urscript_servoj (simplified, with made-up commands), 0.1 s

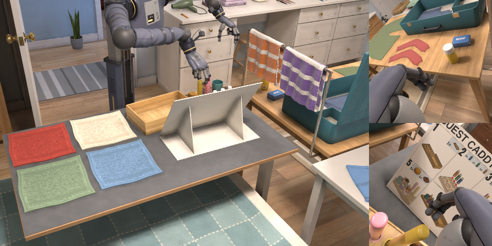R joints 88 50 -99 123 51 -78 100, 496 -165 207, -5 15 -99, 95 -30 -10, 48, tips 15 15 124, 23 79 125, 7 79 125, -10 40 66, -21 39 60. L joints 22 105 -46 138 40 -38 83, 399 351 218, 8 -16 -98, -98 -18 -5, 78, tips 15 0 124, 24 -93 126, 6 -93 125, -10 -40 66, -21 -39 59. Torso joints 764. Base. Camera 1239 -1654 1004, -41 74 -53, 87 50 3
right: servoj([1.5386, 0.8755, -1.7302, 2.1464, 0.8875, -1.3554, 1.7443])
right: rq_move(126)
right: set_thumb([0.015, 0.015, 0.124])
right: set_index([0.023, 0.079, 0.125])
right: set_middle([0.007, 0.079, 0.125])
right: set_ring([-0.010, 0.040, 0.066])
right: set_little([-0.021, 0.039, 0.060])
left: servoj([0.3841, 1.8396, -0.7952, 2.4141, 0.7007, -0.6680, 1.4409])
left: rq_move(49)
left: set_thumb([0.015, 0.000, 0.124])
left: set_index([0.024, -0.093, 0.126])
left: set_middle([0.006, -0.093, 0.125])
left: set_ring([-0.010, -0.040, 0.066])
left: set_little([-0.021, -0.039, 0.059])
set_torso([0.764])
set_base([0.000, 0.000, 0.0000])

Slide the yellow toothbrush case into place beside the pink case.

right: servoj([1.5159, 0.8722, -1.7369, 2.1397, 0.8679, -1.3417, 1.7518])
right: rq_move(127)
right: set_little([-0.021, 0.039, 0.059])
left: rq_move(48)
set_base([0.000, 0.000, 0.0001])
